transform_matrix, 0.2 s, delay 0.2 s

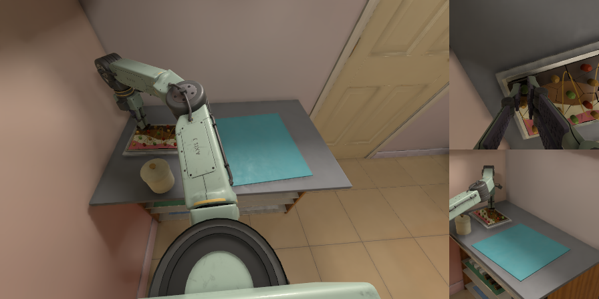R 813 331 54, 0 0 -100, -35 -94 0, 10. Base. Camera 232 -5 540, 63 -4 -77, -7 -100 0
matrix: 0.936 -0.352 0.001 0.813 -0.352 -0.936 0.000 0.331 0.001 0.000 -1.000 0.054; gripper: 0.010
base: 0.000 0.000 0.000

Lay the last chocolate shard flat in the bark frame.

matrix: 0.936 -0.351 0.000 0.813 -0.351 -0.936 0.001 0.331 0.000 -0.001 -1.000 0.044; gripper: 0.008
